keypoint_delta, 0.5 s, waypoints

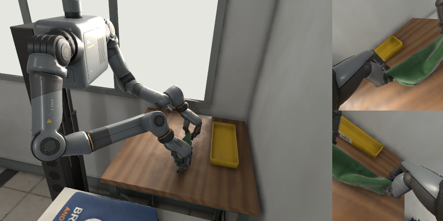R 90 602 685, 4 100 5, 96 -2 -28, 0, tips 15 35 123, 24 50 125, 6 47 125, -13 47 121. L 149 601 877, 0 100 -6, -96 2 29, 0, tips 16 -34 124, 24 -51 125, 6 -47 124, -13 -48 121. Base. Camera 651, 2 47 88, 100 -5 0

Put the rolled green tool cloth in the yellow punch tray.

R499480499495500500504499498t505524490i499482492m500493496r500500500 L500480501t504472489i499518492m500507496r500500500 B500500500
